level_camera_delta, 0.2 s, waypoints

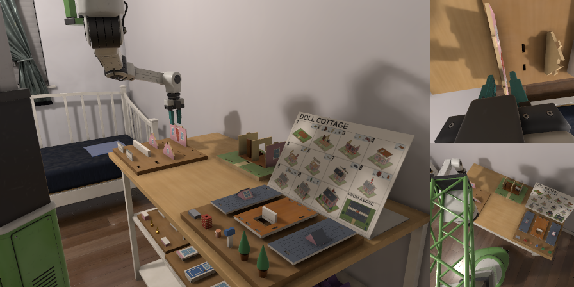R -224 383 1692, 1 100 0, -85 0 -52, 30. Base. Camera 1314, -1 29 96, 100 3 0

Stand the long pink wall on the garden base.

R501523500500500500490 B500500500
